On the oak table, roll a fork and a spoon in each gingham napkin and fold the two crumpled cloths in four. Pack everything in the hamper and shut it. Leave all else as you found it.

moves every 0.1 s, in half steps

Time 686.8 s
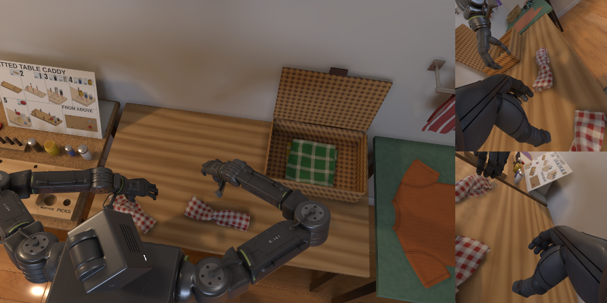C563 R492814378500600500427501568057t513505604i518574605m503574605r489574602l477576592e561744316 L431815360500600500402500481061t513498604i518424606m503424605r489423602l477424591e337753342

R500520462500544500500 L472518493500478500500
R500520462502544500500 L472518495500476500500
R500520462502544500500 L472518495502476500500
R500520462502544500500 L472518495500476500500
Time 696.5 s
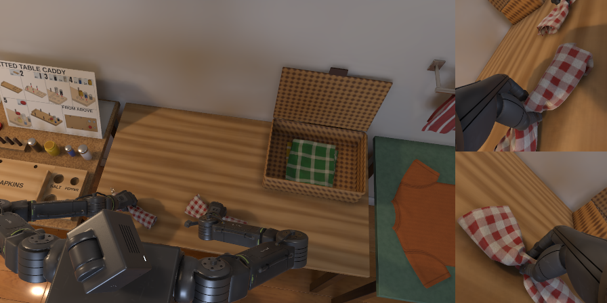C563 R492849355500600500524500597000t514529605i518542605m503542606r489539602l476540592e552776307 L413849363500600500424500435000t514469604i518457606m506458605r490461602l477460592e333768327

hold
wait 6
R500498500 L500496498
R500494500 L500492498
R500488500 L500486498
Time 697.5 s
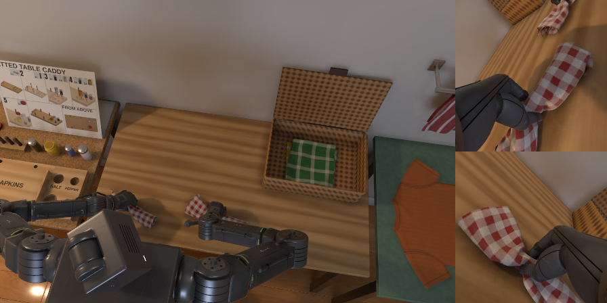C563 R492849356500600500524500597000t514529605i518542605m503542606r489539602l476540592e552776307 L413849363500600500424500435000t514469604i518457606m506458605r490461603l477460592e333768327

R502484498 L500484498
R502482498i497478488 L500482498
R500482498 L500482498
R500480498 L500480500
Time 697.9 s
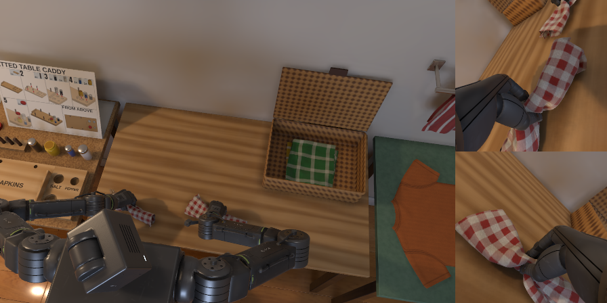C563 R492846355500600500524500597000t514529605i518542606m503542606r489539602l477540592e553775307 L413846363500600500424500435000t514469604i518457606m506458605r489461603l477460592e332767327

R500480498 L500480500
R500480498 L502480498
R500482498e504488508 L502480498
R500482498 L500482498
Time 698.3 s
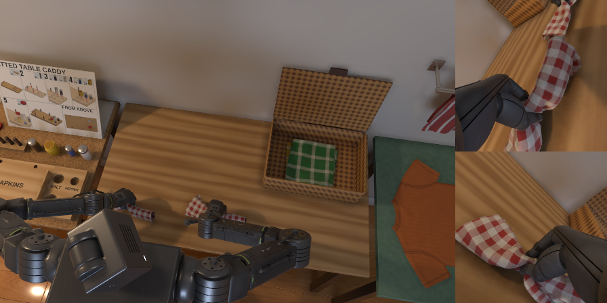C563 R492843355500600500524500597000t514529605i518542606m503541606r489539602l477540592e554774307 L413843363500600500424500435000t514469604i518457606m506458605r489461603l477460592e331765327

R500484498 L500484498
R500486500 L500486498
R500488500 L500488498
hold
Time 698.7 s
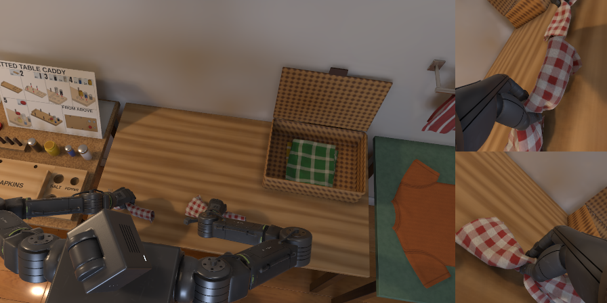C563 R492841356500600500524500597000t514529605i518542606m503541606r489539602l477540592e554772308 L413841363500600500424500435000t514469604i518457606m506458605r489461603l477460592e331764327

hold
hold
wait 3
R500496498500500502500 L500496498502500502500
R500494496500500506500 L500494498502500504500
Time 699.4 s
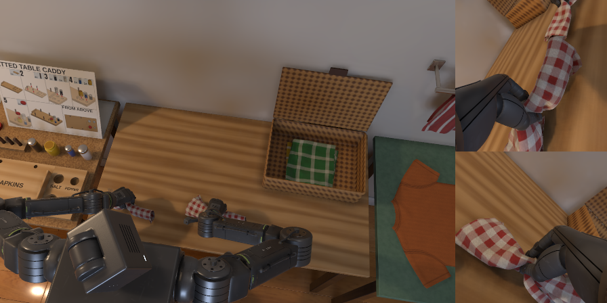C563 R492841356500600500524500597000t514529605i518542606m503541606r489539602l477540592e554772308 L413841363500600501424500435000t514469604i518457606m506458605r489461603l477460592e331764327

R502490498502500508500 L502490498506500506500
R502490496502500510500 L502488498506500508500
R502488498505500512500 L502488496508500508500
R502488498503500512500 L502488496508500508500
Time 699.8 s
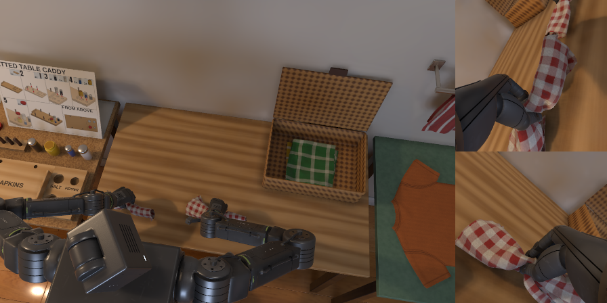C563 R492839356494600502524500597000t514529605i518542606m503541606r489539602l477540592e556771306 L413839363496600504424500435000t514469604i518457606m506458605r489461603l477460592e331764327

R502488498503500514500 L502488496510500508500
R502488498503500514500 L500488498510500508500
R502488498505500512500 L500488498508500508500
R502488498505500512500 L500490496508500508500
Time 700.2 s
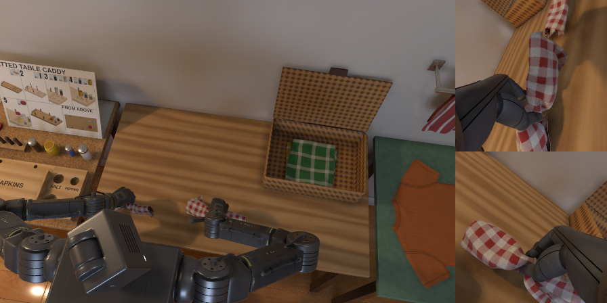C563 R492838356487599503524500597000t514529605i518542606m503541606r489539602l477540592e558769303 L413838363492599509424500435000t514469604i518457606m506458605r490462602l477460592e331765327

R502490498 L500492498
R502492498502500508500 L502492496504500504500
hold
L500496498502500502500
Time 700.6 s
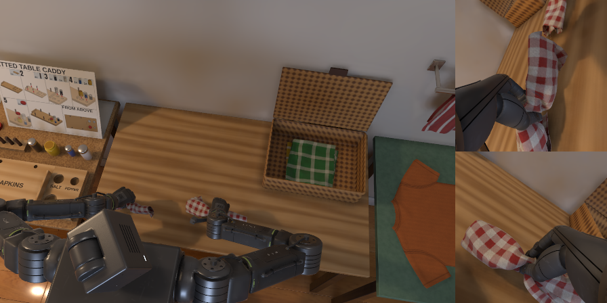C563 R492837356483598504524500597000t514529605i518542606m503541606r489539602l477540592e559768302 L413837363490599511424500435000t514469604i518457606m506458605r490462602l477460592e331765327

L500498498
hold
hold
hold
L500502498498500498500
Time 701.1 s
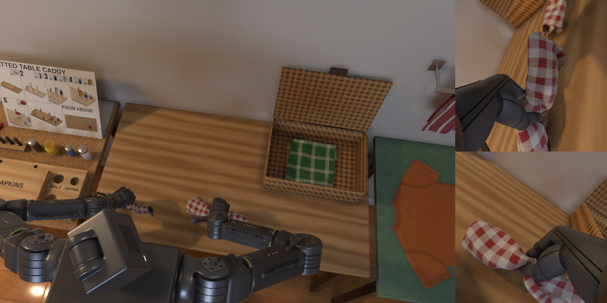C563 R492837356483598504524500597000t514529605i518542606m503541606r489539602l477540592e559768301 L413837363490599512424500435000t514469604i518457606m506458605r490462602l477460592e331765327

L498508498496500496500
L498512500494500494500
L498516500492500492500
L498518500492500492500
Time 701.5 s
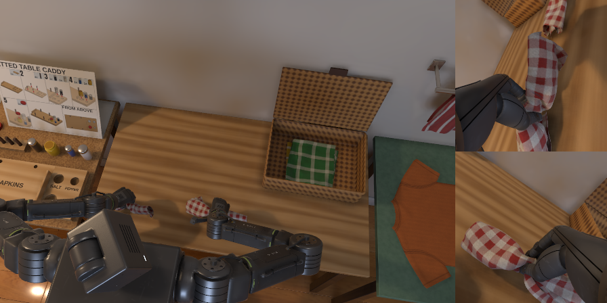C563 R492837356483598504524500597000t514529605i518542606m503541606r489539602l477540592e559768301 L413839363493599508424500435000t514469604i518457606m506458605r490462602l477460592e331765327

L498518500490500490500
L500520500492500492500
L500520500492500492500
L500520498
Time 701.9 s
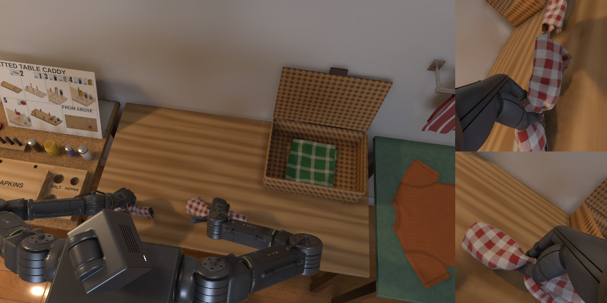C563 R492837356483598504524500597000t514529605i518542606m503541606r489539602l477540592e559768301 L413842363497600503424500435000t514469604i518457606m506458605r490462602l477460592e331765327

L500520498496500496500
L500520498
L500520498498500498500
L500518498498500498500
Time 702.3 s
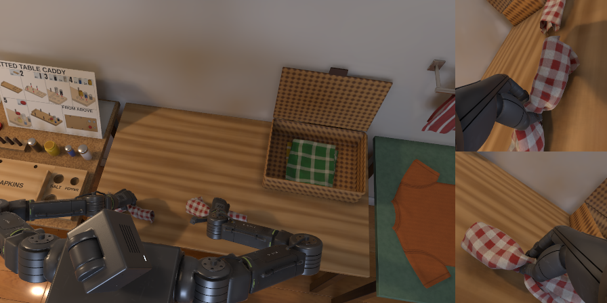C563 R492837356483598504524500597000t514529605i518542606m503541606r489539602l477540592e559768301 L413846363499600502424500435000t514469604i518457606m506458605r490462602l477460592e332767327

L498516498498500498500
L498514498498500498500
L500510498498500498500
hold
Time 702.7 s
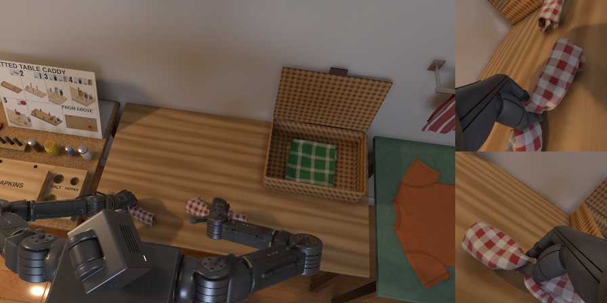C563 R492837356483598504524500597000t514529605i518542606m503541606r489539602l477540592e559768301 L413848363500600500424500435000t514469604i518457606m506458605r490462602l477460592e333768327

L500502500
hold
hold
L500500498
hold
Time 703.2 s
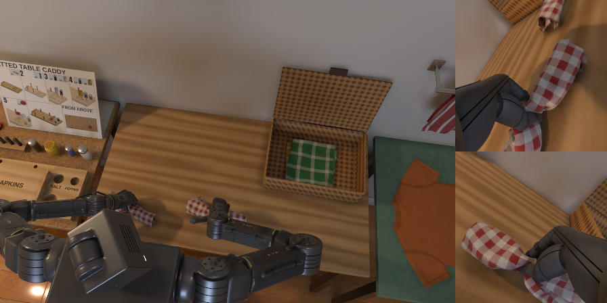C563 R492837356483598504524500597000t514529605i518542606m503541606r489539602l477540592e559768301 L413848363500600500424500435000t514469604i518457606m506458605r490462602l477460592e333768327

Lt503470484i498517491m498508495r499497500l499497501
Lt501489495i500500499m498494500r499488502l497487503
Lt499514500i500480501m499478501r497472501l498474502
Lt499524501i500475500m500474501r499473501l500473500
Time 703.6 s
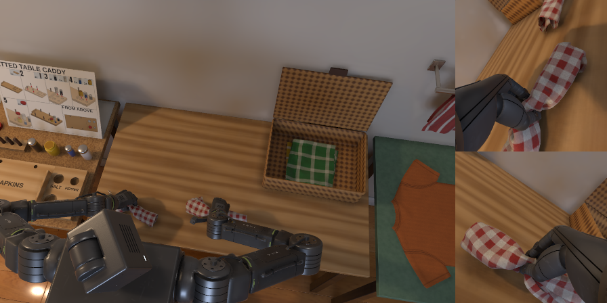C563 R492837356483598504524500597000t514529605i518542606m503541606r489539602l477540592e559768301 L413849363500600500424500435003t514467603i518452606m503451606r488450604l474448595e333768327

Lt499529501i499476499m501479500r501482499
Lt500517500m500487499r502492498l502493498
Lt500506499m500495499r502494499l502495498
Li500499500r501496499
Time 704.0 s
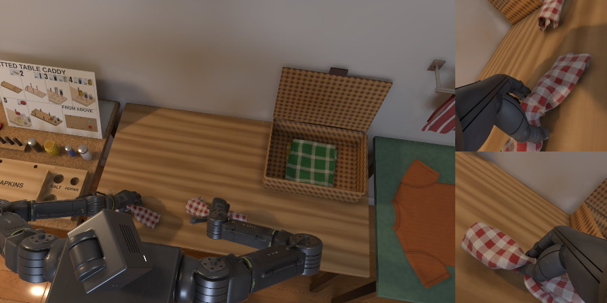C563 R492837356483598504524500597000t514529605i518542606m503541606r489539602l477540592e559768301 L413849363500600500424500435052t513493604i517429605m503429606r489431602l476431593e333768327

Lt500499500l501496499
hold
hold
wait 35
L500492498500498500500t500505500i500495500m500495500r500495500l500496499
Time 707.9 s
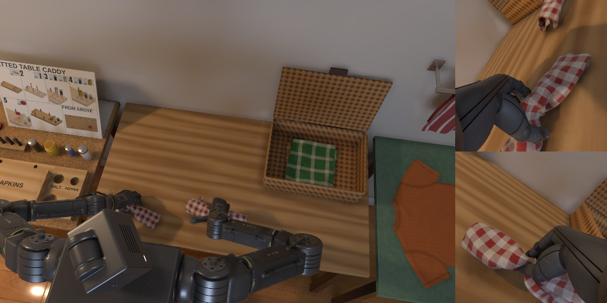C563 R492837356483598504524500597000t514529605i518542606m503541606r489539602l477540592e559768301 L413849363500600500424500435051t513492604i517429606m503429605r490429602l477426592e333768327

L500484498500496500500t500508500i500492500m500492500r500492500l500494498
L498474498500494500500t500507500
L498468498500494500500e492482502
L496464498500494500500
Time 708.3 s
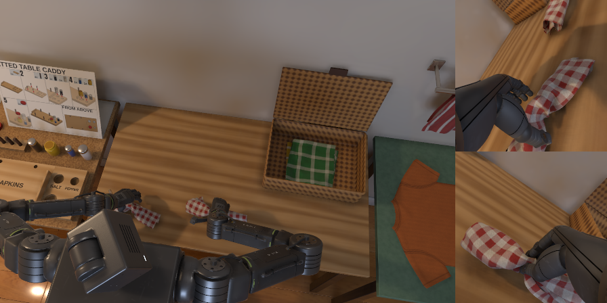C563 R492837356483598504524500597000t514529605i518542606m503541606r489539602l477540592e559768301 L412845363500600500426500432066t513500604i518421606m503422605r490421602l477421590e332767327

L494464498500492500500
L490462500500490500500
L486464503500486500500
L484464503500486500500
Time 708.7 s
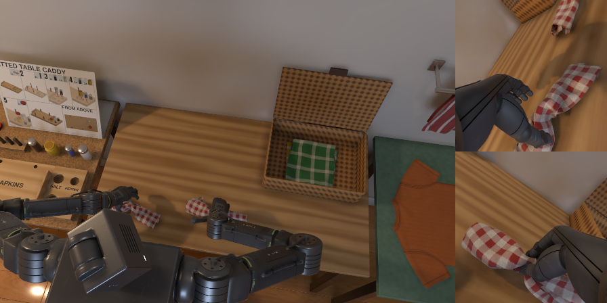C563 R492837356483598504524500597000t514529605i518542606m503541606r489539602l477540592e559768302 L411839363500600500430500428066t513500604i517421606m503421605r490421602l477421590e330763326

L482468503500486500500
L482470503500486500500
L484472503500488500500
L486476503500490500500
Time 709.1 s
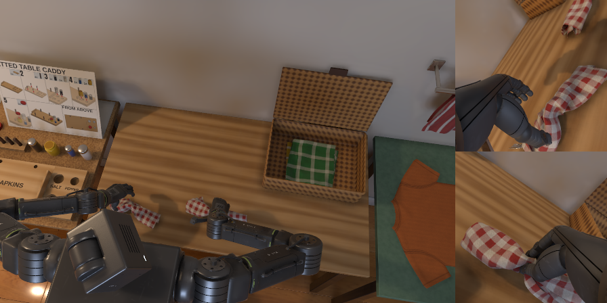C563 R492837356483598504524500597000t514529605i518542606m503541606r489539602l477540592e559768302 L408834364500600500436500423066t513500604i517421606m503421605r490421602l477421590e328761325

L488480503500492500500
hold
hold
hold
hold
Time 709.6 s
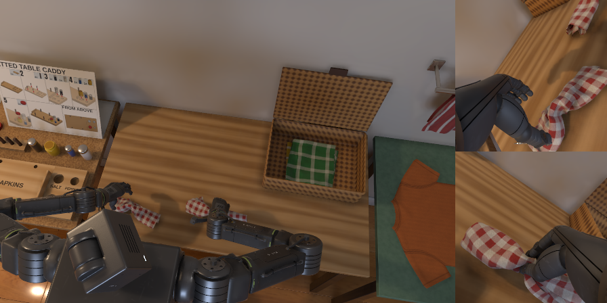C563 R492837356483598504524500597000t514529605i518542606m503541606r489539602l477540592e559768302 L407832364500600500438500422066t513500604i517421606m503421605r490421602l477421590e327759324

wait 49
L500504498t500501500i500499500m500499500r500499500l500499500
L500510496502498500500t500504500i500497500m500496500r500496500l500497499
L502518496
L502524496500496500500
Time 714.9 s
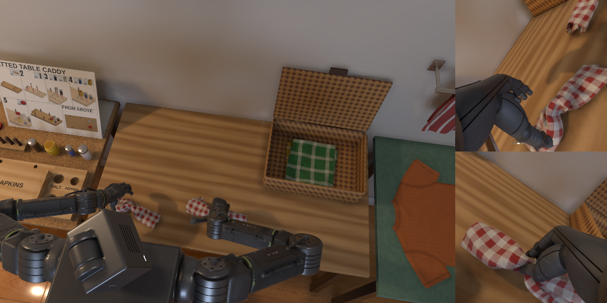C563 R492837356483598504524500597000t514529605i518542606m503541606r489539602l477540592e559768302 L407834364500600500439500421073t513503604i518418606m503418605r490418602l477418589e327760324

L502526498
L502528496
L502528496500498500500
L502528496
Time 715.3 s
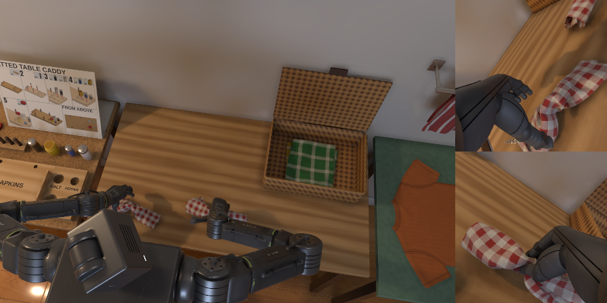C563 R492837356483598504524500597000t514529605i518542606m503541606r489539602l477540592e559768302 L407839364500600500440500420073t513504604i518418606m503418605r490417602l477418589e328763324

L502528496500496500500
L502530498
L502530498
L500528498
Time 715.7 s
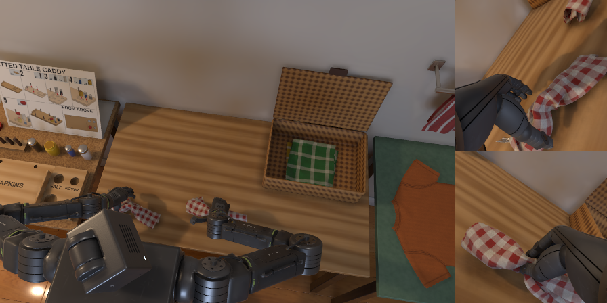C563 R492837356483598504524500597000t514529605i518542606m503541606r489539602l477540592e559768302 L408844364500600500441500419073t513504604i518418606m503418605r490417602l477418589e330766324

L500526498
L500524498
L500520498
L500516498
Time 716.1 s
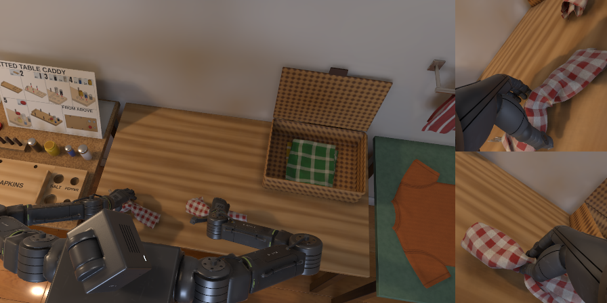C563 R492837356483598504524500597000t514529605i518542606m503541606r489539602l477540592e559768302 L408848364500600500441500419073t513504604i518418606m503418605r490417602l477418589e331768323

hold
L500504498
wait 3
Lt500498500m500501500r500501500
Lt500494500i500504500m500505500r500505500l500503501
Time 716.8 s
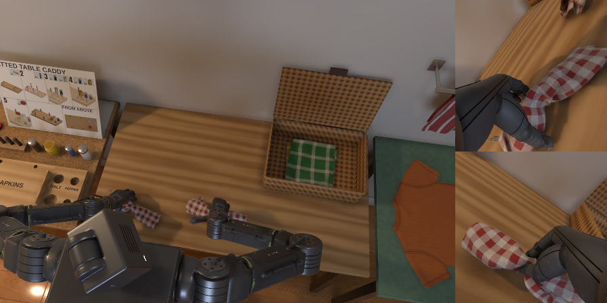C563 R492837356483598504524500597000t514529605i518542606m503541606r489539602l477540592e559768302 L408849364500600500441500419073t513504604i518418606m503418605r490417602l477418589e331769323

hold
Lt500495500i500504500m500505500r500505500
Lt500495500i500504500m500505500r500505500l500503502
Lt500494500i500504500m500505500r500505500l500508502
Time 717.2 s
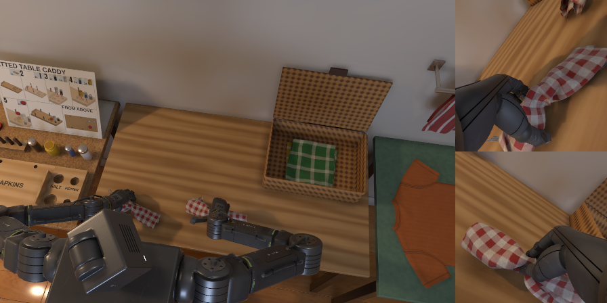C563 R492837356483598504524500597000t514529605i518542606m503541606r489539602l477540592e559768302 L408849364500600500441500419061t513497604i517423606m503424605r490423602l477421590e331769323

Li500504500m500505500r500505500l500510502
Lt500495500i500504500m500505500r500505500
Lt500495500i500504500m500505500r500505500l499505500
Li500504500m500505500r500505500l499504500
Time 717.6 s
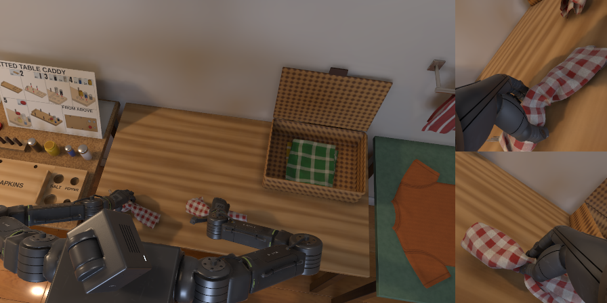C563 R492837356483598504524500597000t514529605i518542606m503541606r489539602l477540592e559768302 L408849364500600500441500419049t513491604i517428606m503430605r490430602l477431592e331769323

Lt500496500i500504500m500505500r500505500l500504500
Lt500496500i500505500m500505500r500505500l500505500
Lt500496500m500505500r500505500l500505500
Lt500496500i500505500m500505500r500505500l500505500
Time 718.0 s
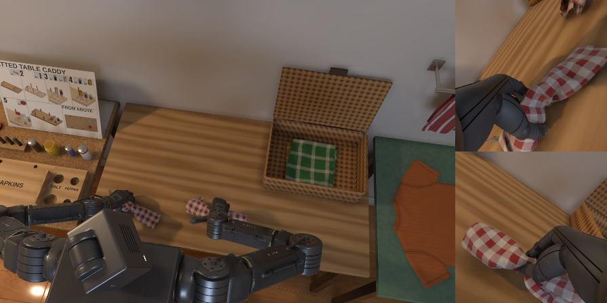C563 R492837356483598504524500597000t514529605i518542606m503541606r489539602l477540592e559768302 L408849364500600500441500419039t513486604i517433606m503436605r490436602l477437592e331769323

Lt500496500i500505500m500505500r500505500l500505500
Lt500496500i500506500m500505500r500505500l500505500
Lt500496500i500506500m500505500r500505500l500505500
Lt500496500i500506500m500505500r500505500l500505500
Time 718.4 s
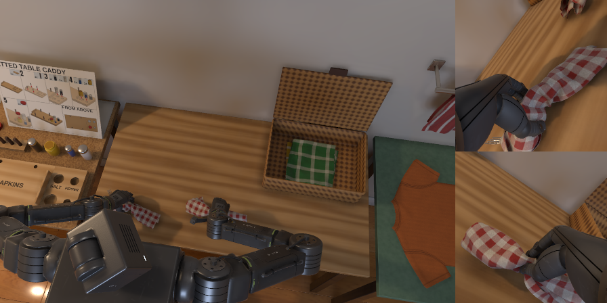C563 R492837356483598504524500597000t514529605i518542606m503541606r489539602l477540592e559768302 L408849364500600500441500419029t513482604i517440606m503441605r490441602l477443592e331769323

Lt500496500i500506500m500506500r500505500l500505500
Lt500496500i500506500m500506500r500505500l500505500
Lt500495500i500506500m500506500r500505500l500505500
Lt500495500i500506500m500506500r500505500l500505500
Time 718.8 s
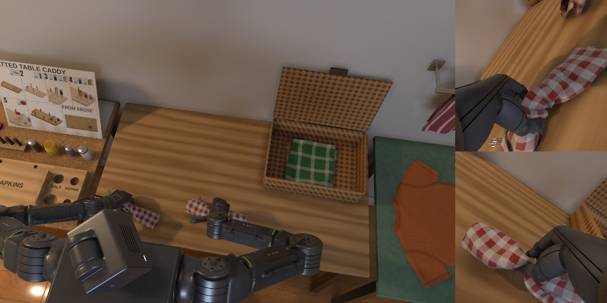C563 R492837356483598504524500597000t514529605i518542606m503541606r489539602l477540592e559768302 L408849364500600500441500419019t513478605i517447606m503447606r490447602l477449592e331769323

Lt500495500i500507500m500506500r500505500l500505500
Lt499495500i500507500m500507500r500505500l500505500
Lt499494500i500507499m500507499r500505500l500506500
Lt499494500i500508499m500507499r500505500l500506500
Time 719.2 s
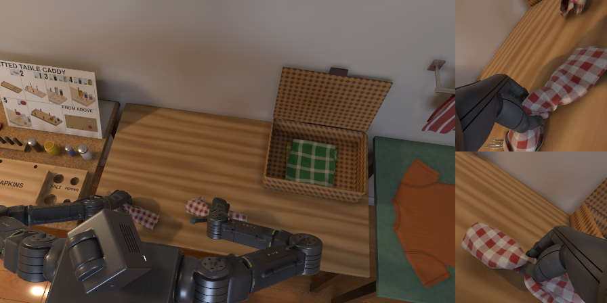C563 R492837356483598504524500597000t514529605i518542606m503541606r489539602l477540592e559768302 L408848364500600500441500419008t513474605i517454606m503453607r490453602l477455592e331769323

Lt500493500i500507499m501508499r500505500l500505500
Lt500491499i500506499m501508499r500506500
Lt500491498i500504499m501504498r500506500
Lt502476491i499511495m501508495
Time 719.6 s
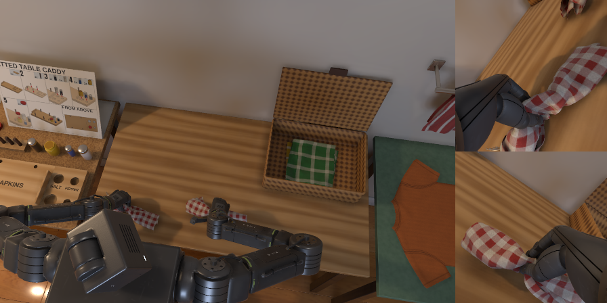C563 R492837356483598504524500597000t514529605i518542606m503541606r489539602l477540592e559768302 L408848364500600500441500419004t513473606i518457606m503457607r489459603l477460592e331768323

Lt504464483i498518491m501512493r500503499
Lt505459478i497522489m501513493
hold
hold
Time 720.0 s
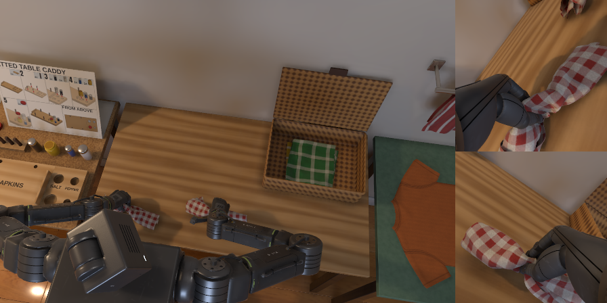C563 R492837356483598504524500597000t514529605i518542606m503541606r489539602l477540592e559768302 L408848364500600500441500419001t513471606i518457606m502458607r489460603l477460592e331768323

hold
hold
hold
hold
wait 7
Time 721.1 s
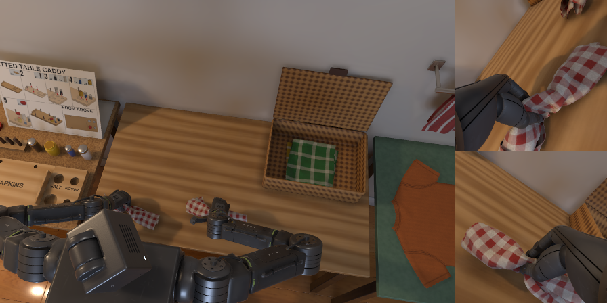C563 R492837356483598504524500597000t514529605i518542606m503541606r489539602l477540592e559768302 L408848364500600500441500419001t513471606i518457606m502458607r489460603l477460592e331768323

hold
hold
hold
hold
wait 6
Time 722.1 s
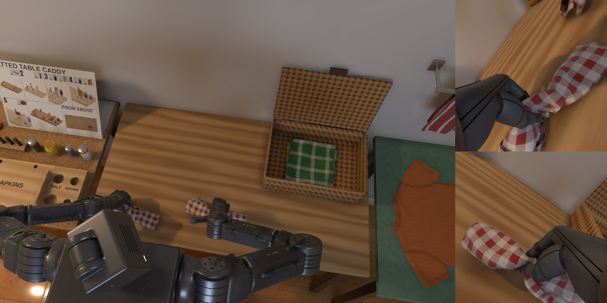C563 R492837356483598504524500597000t514529605i518542606m503541606r489539602l477540592e559768302 L408848364500600500441500419001t513471606i518457606m502458607r489460603l477460592e331768323

hold
Lm503513492
hold
hold
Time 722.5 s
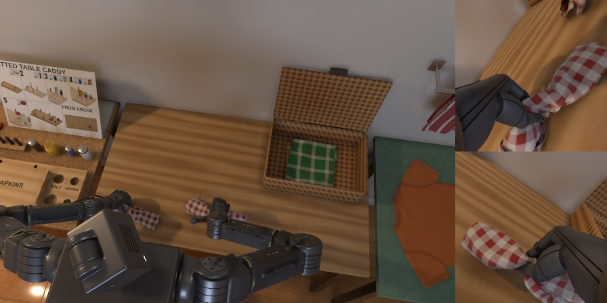C563 R492837356483598504524500597000t514529605i518542606m503541606r489539602l477540592e559768302 L408848364500600500441500419001t513471606i518457606m502458607r489460603l477460592e331768323

hold
hold
hold
hold
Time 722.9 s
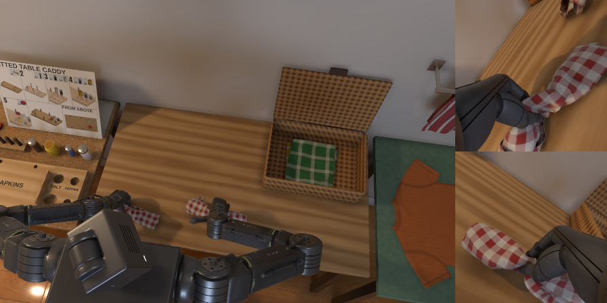C563 R492837356483598504524500597000t514529605i518542606m503541606r489539602l477540592e559768302 L408848364500600500441500419001t514471606i518457606m502458607r489460603l477460592e331768323

hold
hold
hold
hold
hold
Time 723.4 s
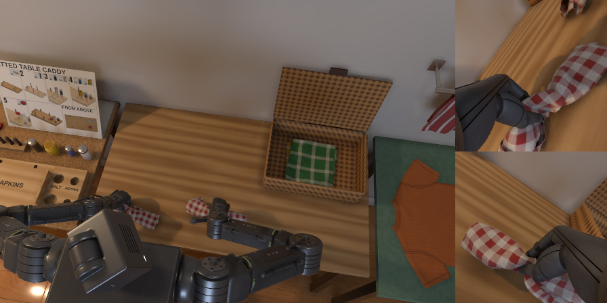C563 R492837356483598504524500597000t514529605i518542606m503541606r489539602l477540592e559768302 L408848364500600500441500419001t514471606i518457606m502458607r489460603l477460592e331768323

hold
hold
hold
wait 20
L500496498
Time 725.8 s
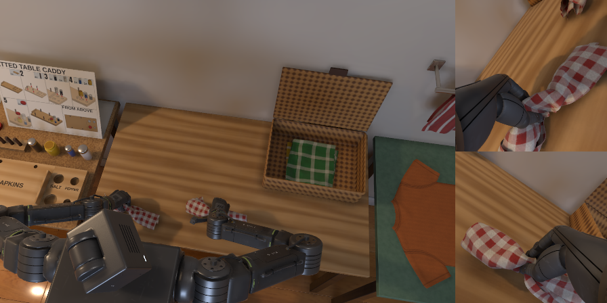C563 R492837356483598504524500597000t514529605i518542606m503541606r489539602l477540592e559768302 L408848364500600500441500419001t514471606i518457606m502458607r489460603l477460592e331768323

L500494498
L500490498
L500486498i497523488
L500484498m502513493
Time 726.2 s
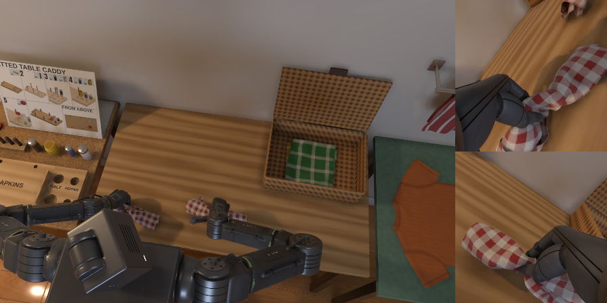C563 R492837356483598504524500597000t514529605i518542606m503541606r489539602l477540592e559768302 L408847364500600500441500419000t514470605i518456606m502458606r489460603l477460592e331768323

L500482498
L500482498r502506497
L500482498
L500482500e496488506
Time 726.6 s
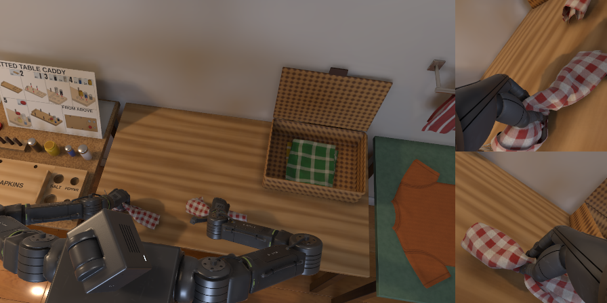C563 R492837356483598504524500597000t514529605i518542606m503541606r489539602l477540592e559768302 L408844364500600500441500419000t515469605i518456606m504460606r490463601l477460592e330767323

L500482500r500503498e496488506
L500482498e496488506
L500482498
L500484498r501502499
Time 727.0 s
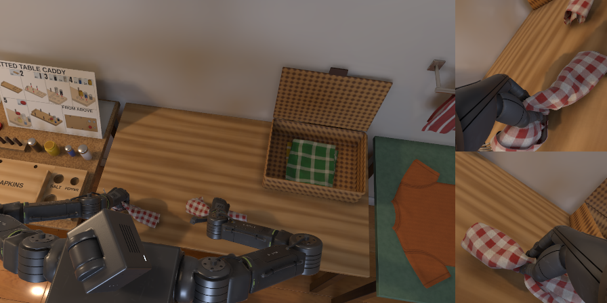C563 R492837356483598504524500597000t514529605i518542606m503541606r489539602l477540592e559768301 L408842364500600500441500419000t515469605i518456606m504460606r489464601l477460592e329765324

L500484498
L500488498
L500490498
hold
